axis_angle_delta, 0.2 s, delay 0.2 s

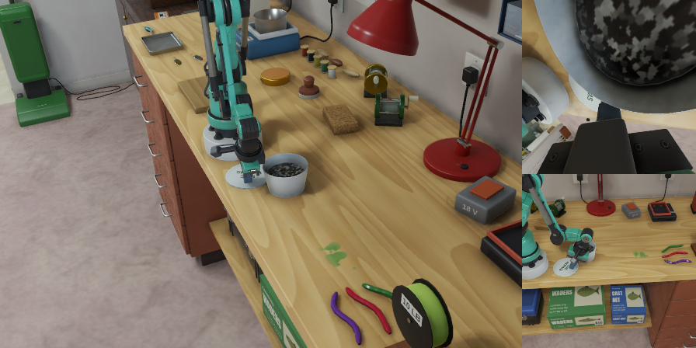R 64 -166 899, -15 39 -91, 33 -85 -42, 0. Camera 303 -1251 1632, -16 82 -55, 99 14 -7

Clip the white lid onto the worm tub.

position: -0.4 -1.6 -0.4; rotation: -0.64 0.77 0.01 3.8
